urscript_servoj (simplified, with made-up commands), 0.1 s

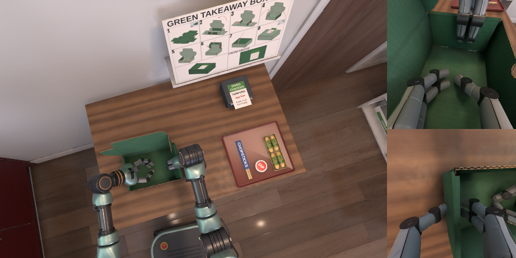R joints 35 -10 70 6 -105 -85, 585 -96 34, -1 25 -97, -4 97 25, 18, tips 0 -15 142, 12 20 145, -12 20 145. L joints 28 -6 71 38 -86 13, 594 25 25, 15 -70 -70, -98 -18 -3, 7, tips 0 13 145, 12 -12 147, -12 -9 146. Torso joints 754. Base. Camera 491 -146 1147, 21 -4 -98, -20 -98 0
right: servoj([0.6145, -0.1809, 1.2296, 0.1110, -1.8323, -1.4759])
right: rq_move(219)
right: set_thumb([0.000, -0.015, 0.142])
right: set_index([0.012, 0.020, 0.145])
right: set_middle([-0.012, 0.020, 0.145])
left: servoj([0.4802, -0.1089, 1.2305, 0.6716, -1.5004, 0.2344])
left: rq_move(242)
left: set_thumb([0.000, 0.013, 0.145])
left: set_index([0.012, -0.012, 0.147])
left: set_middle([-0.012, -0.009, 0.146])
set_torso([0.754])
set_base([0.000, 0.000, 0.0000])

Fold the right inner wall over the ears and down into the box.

right: servoj([0.6308, -0.1673, 1.1683, 0.1137, -1.7961, -1.4808])
right: rq_move(250)
right: set_thumb([0.000, 0.000, 0.136])
right: set_index([0.012, 0.005, 0.140])
right: set_middle([-0.012, 0.004, 0.140])
left: servoj([0.4902, -0.1057, 1.2030, 0.6707, -1.4935, 0.2300])
left: rq_move(235)
left: set_index([0.012, -0.012, 0.146])
left: set_middle([-0.012, -0.015, 0.148])
set_torso([0.753])
set_base([0.000, 0.000, -0.0007])
